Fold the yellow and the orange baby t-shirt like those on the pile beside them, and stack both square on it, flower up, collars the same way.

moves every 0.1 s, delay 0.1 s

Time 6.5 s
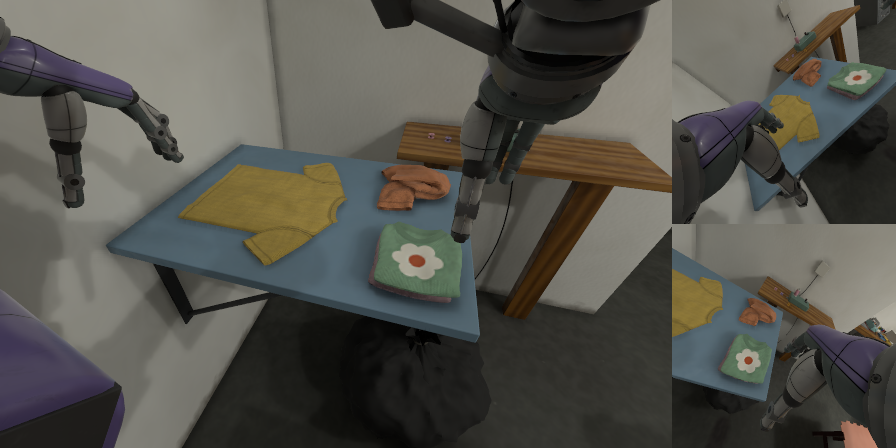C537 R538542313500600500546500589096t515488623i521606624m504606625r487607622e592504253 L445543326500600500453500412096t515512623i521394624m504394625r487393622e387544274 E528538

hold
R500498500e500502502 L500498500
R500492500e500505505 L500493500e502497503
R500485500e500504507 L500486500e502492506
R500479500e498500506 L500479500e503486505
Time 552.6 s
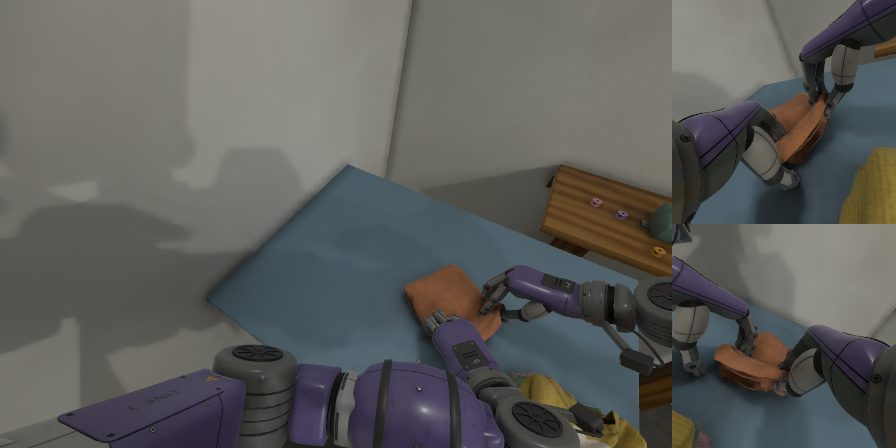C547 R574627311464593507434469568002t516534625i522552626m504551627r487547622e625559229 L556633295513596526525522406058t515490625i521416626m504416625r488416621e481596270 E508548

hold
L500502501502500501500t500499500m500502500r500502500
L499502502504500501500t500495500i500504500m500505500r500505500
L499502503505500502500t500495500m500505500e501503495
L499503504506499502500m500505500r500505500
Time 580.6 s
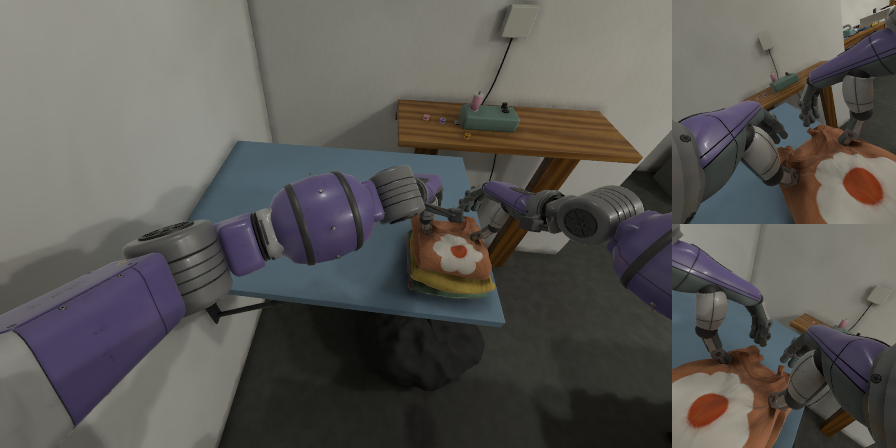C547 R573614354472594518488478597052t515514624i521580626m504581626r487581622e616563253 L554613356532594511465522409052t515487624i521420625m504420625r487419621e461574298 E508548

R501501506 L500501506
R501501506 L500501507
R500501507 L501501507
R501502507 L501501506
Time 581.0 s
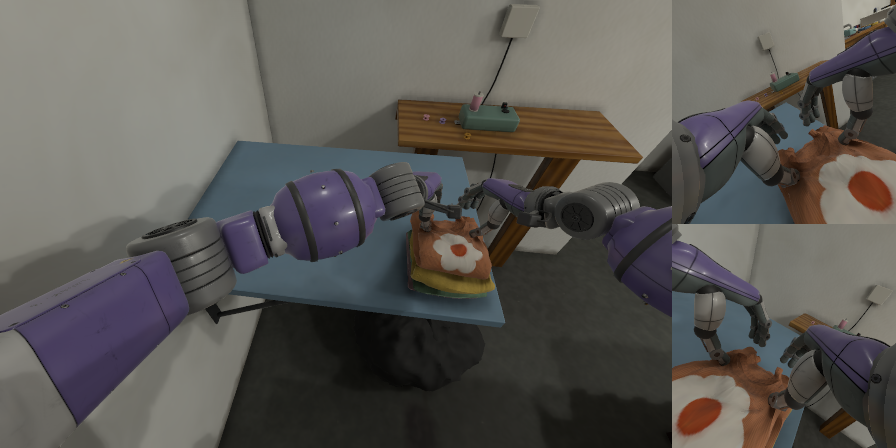C547 R574614357472594518488478597052t515513624i521580626m504581626r487581622e614564255 L554614359532594511465522409052t515487624i521420625m504420625r487419621e462573299 E508548

R501501506 L501501506
R501501506 L501501506
R500501505 L501501505
R500501504 L500501505
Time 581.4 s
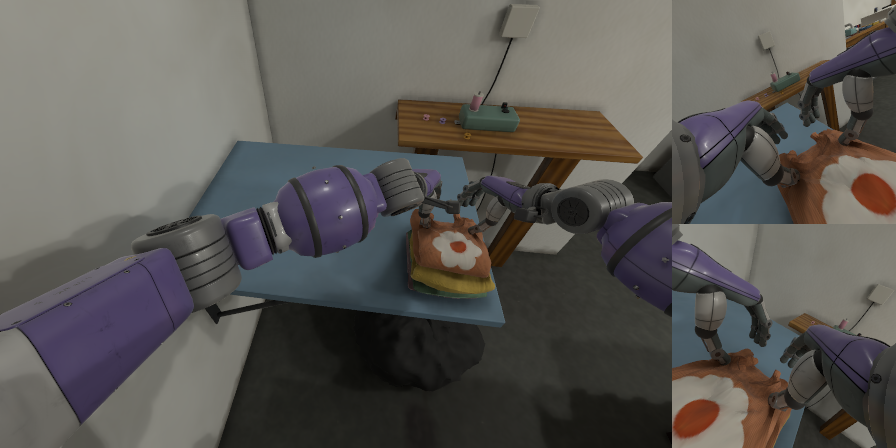C547 R574615359472594518488478597052t515513624i521580626m504581626r487581622e613564257 L555614362532594511465522409052t515487624i521420625m504420625r487419621e464573299 E508548

R501501503 L500501504
hold
R500500501
hold
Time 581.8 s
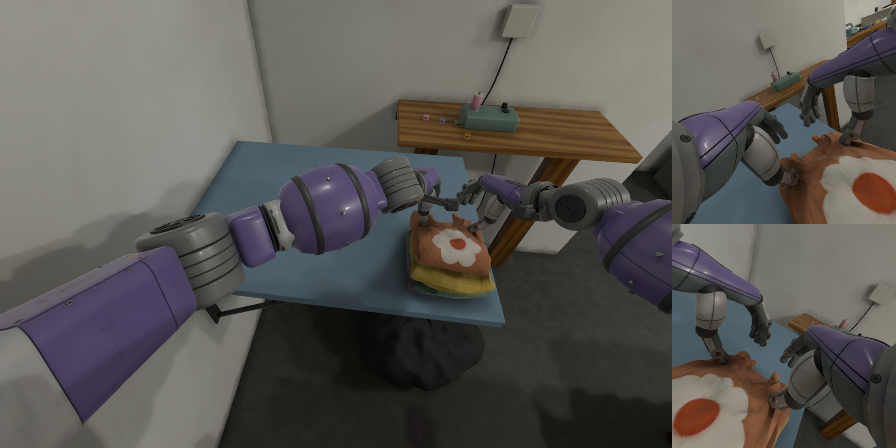C547 R574615360472594518488478597052t515513624i521580626m504581626r487581622e612564258 L555615363532594511465522409052t515487624i521420625m504420625r487419621e464572299 E508548

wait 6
R500496500 L500496500e498496503
R500492500 L500492500e497494503
R500488500501500500500 L500488500501500500500
R500486499 L500487499
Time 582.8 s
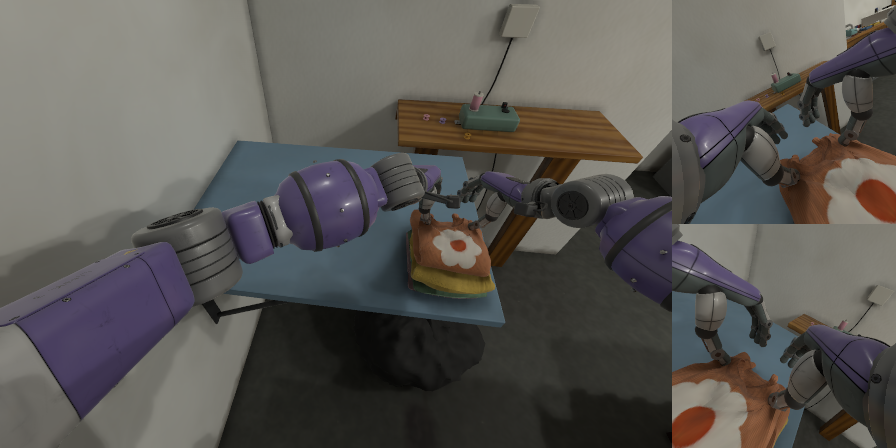C547 R574612360472594519488477597052t515513624i521580626m504581626r487581622e613563257 L555612363532594511465523409052t515487624i521420625m504420625r487419621e463571300 E508548

R501486499501500500500 L500486498501500500500
R500485499 L500485498
R500486497503501499500 L499486497503500500500
R500487494505501499500 L498487495505499500500
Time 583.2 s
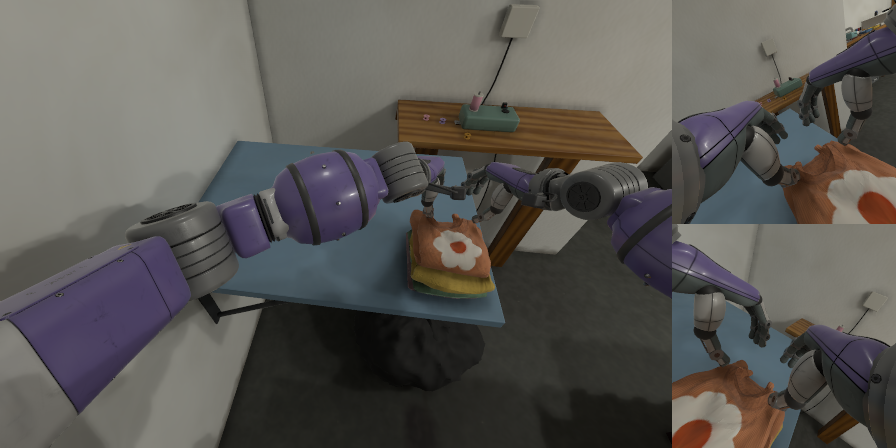C547 R574607360472594520488476596052t515513624i521580626m504581626r487581622e614562257 L555607362532594512465524409052t515487624i521420625m504420625r487419621e462570301 E508548

R500487490506501498500 L497488491506498500500
R499487488506502498500 L496489488506498501500
R499489485506502498500 L495490486506499501500
R499491484505501498500 L495491485506499501500e490503499
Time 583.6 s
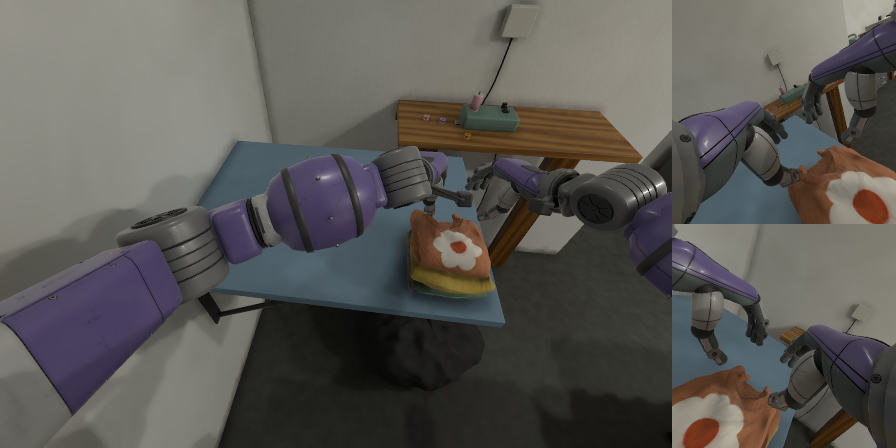C547 R574601355476592530490467594052t515513624i521580626m504581626r487581622e619561249 L553601358531592523467533411052t515487624i521420625m504420625r487419621e458572300 E508548

R500493484504501498500 L494494485505499501500
R500494485504501498500 L495495485504499501500
R500496486504501499500e507496486 L495496486504499501500
R500497488503500499500e505496488 L496497488503499500500
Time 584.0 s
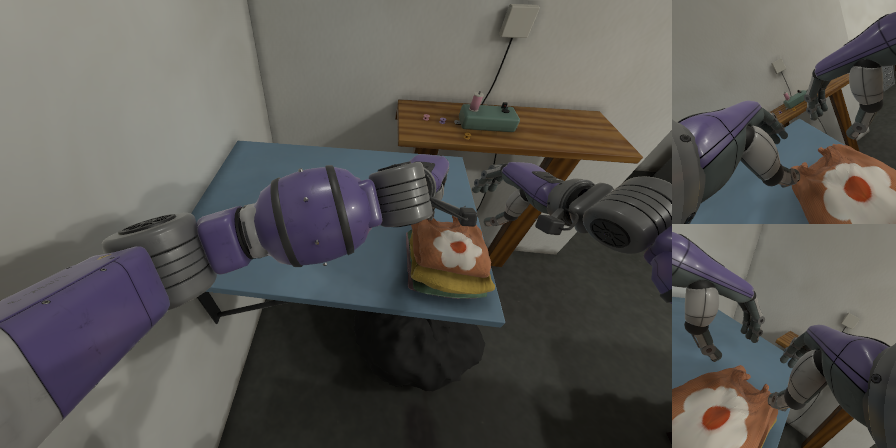C547 R574598349478591536490461592052t515513624i521580626m504581626r487581622e622560243 L551598352530591529468538413052t515487624i521420625m504420625r487419621e455573299 E508548

R500499493e503498493 L497499493
Re501499498
hold
R500499500
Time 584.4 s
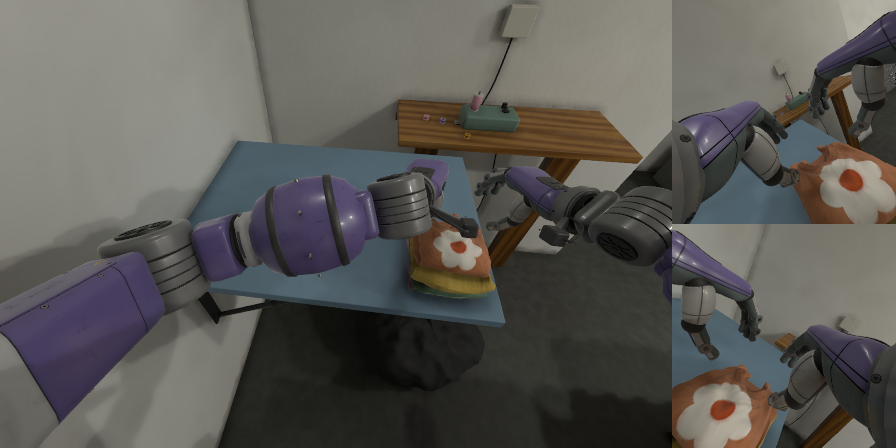C547 R574598347479590537490460591052t515513624i521580626m504581626r487581622e622560241 L550598350530590531469539414052t515487624i521420625m504420625r487419621e454574298 E508548

R500500499 L501500500501500500500
R500500497502500500500 L500500497502500500500
R499500494504500500500 L500500494503500500500
R498500492505500500500 L500500492504500499500
